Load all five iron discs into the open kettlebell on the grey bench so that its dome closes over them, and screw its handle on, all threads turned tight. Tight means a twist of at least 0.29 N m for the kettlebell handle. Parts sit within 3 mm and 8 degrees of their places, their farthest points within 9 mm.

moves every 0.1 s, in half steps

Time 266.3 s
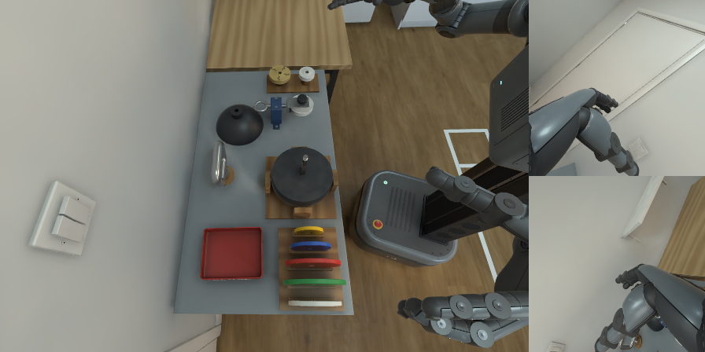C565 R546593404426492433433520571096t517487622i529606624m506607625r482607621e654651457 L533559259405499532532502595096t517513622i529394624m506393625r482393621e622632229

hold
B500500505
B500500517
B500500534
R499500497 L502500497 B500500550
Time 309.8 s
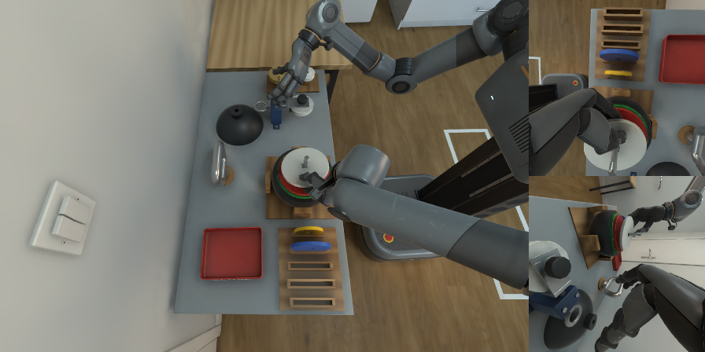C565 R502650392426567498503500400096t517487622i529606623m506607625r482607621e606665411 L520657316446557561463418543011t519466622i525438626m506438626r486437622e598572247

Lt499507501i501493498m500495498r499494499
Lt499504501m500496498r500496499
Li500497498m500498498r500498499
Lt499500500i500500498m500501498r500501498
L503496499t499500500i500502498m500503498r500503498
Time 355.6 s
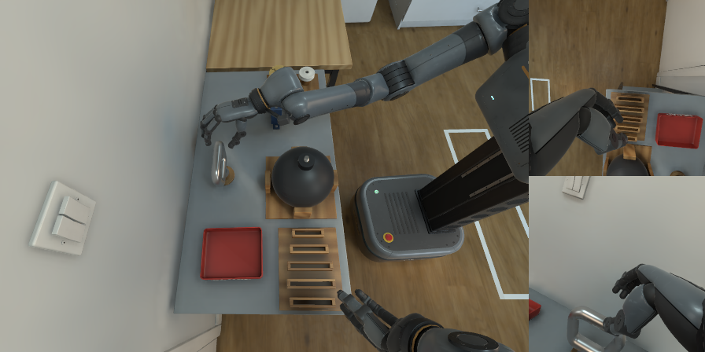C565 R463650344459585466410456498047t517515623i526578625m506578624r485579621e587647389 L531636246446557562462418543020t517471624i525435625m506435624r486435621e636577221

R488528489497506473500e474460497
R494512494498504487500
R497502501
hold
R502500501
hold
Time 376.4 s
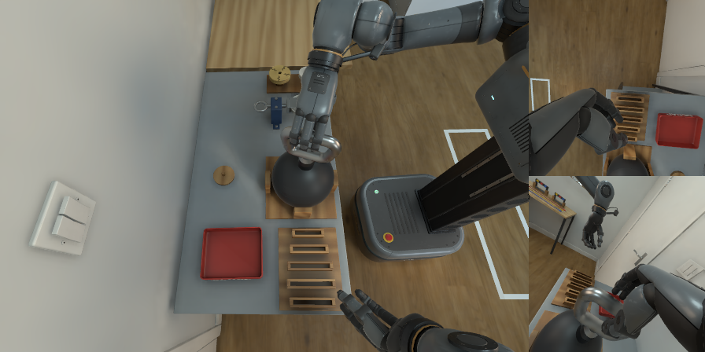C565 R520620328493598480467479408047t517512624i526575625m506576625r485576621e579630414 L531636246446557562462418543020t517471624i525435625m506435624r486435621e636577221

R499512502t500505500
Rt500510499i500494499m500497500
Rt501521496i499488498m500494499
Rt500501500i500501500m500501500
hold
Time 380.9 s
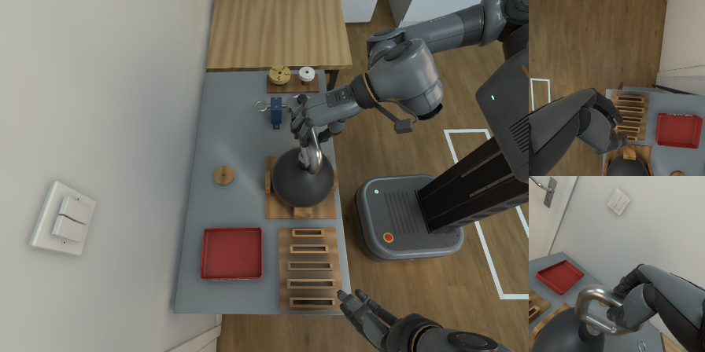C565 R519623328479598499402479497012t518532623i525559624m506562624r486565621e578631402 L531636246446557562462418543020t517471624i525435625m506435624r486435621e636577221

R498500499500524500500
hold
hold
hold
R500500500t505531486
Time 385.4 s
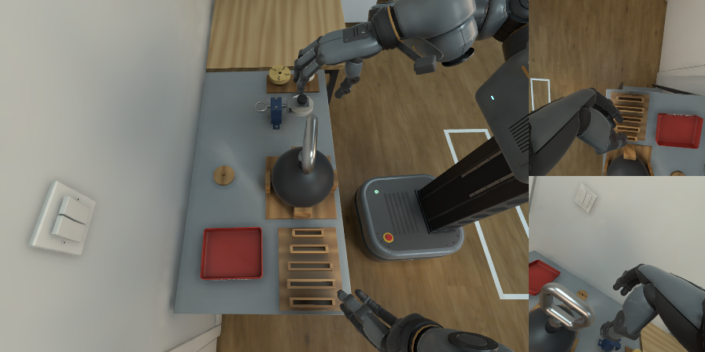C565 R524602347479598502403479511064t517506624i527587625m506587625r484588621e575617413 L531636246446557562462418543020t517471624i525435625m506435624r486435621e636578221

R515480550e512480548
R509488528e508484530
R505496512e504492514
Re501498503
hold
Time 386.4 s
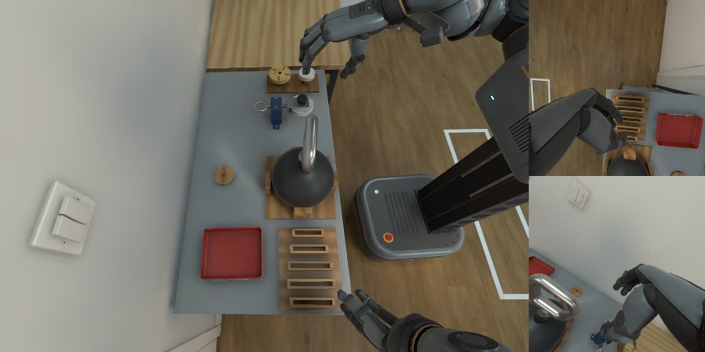C565 R526599355479598502403479511064t517506624i527587625m506587625r484588621e577614421 L531636246446557562462418543020t517471624i525435625m506435624r486435621e636578221

hold
hold
hold
hold
hold
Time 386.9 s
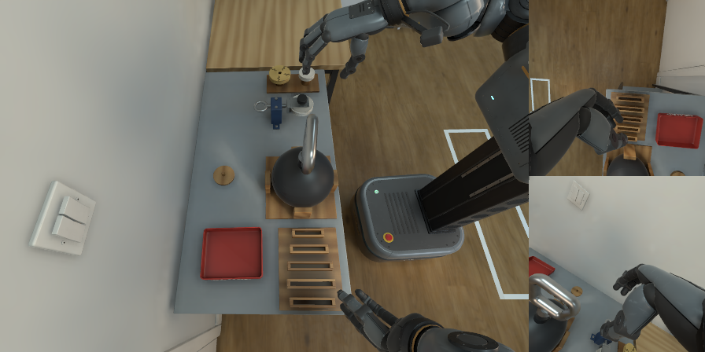C565 R526599355479598502403479511064t517506624i527587625m506587625r484588621e577614421 L531636246446557562462418543020t517471624i525435625m506435624r486435621e636578221

done
